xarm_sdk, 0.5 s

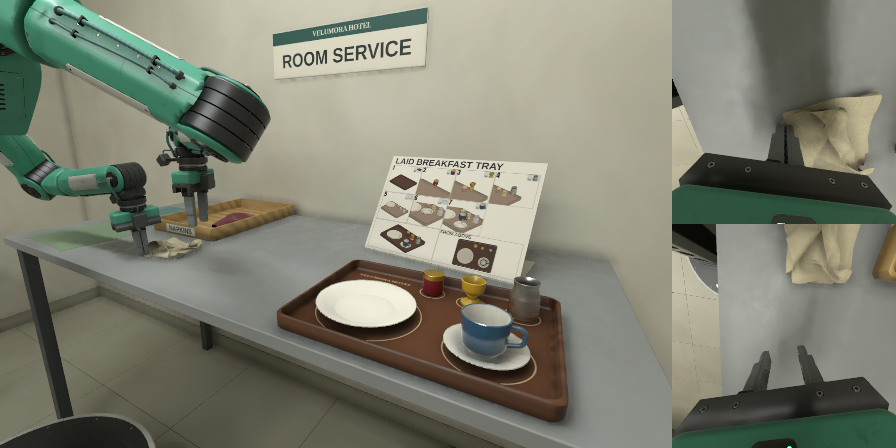R 372 -268 127, -1 0 -100, 94 34 -1, 39. L 341 -60 14, 6 -2 -100, 97 -25 6, 2. Base. Camera -182 -993 335, 83 49 -25, 51 -86 0
right.set_servo_cartesian([371.5, -268.2, 126.5, -179.7, 0.0, 110.0])
right.set_gripper_position(305)
left.set_servo_cartesian([340.7, -59.6, 14.2, 176.4, 0.1, 75.5])
left.set_gripper_position(13)
base.move(0.0, 0.0, 0.0)

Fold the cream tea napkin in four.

right.set_servo_cartesian([372.2, -268.4, 126.2, -179.6, 0.0, 110.0])
left.set_servo_cartesian([352.2, -62.4, 38.3, 179.5, 0.1, 75.3])
left.set_gripper_position(42)
base.move(0.1, -0.1, 0.0)
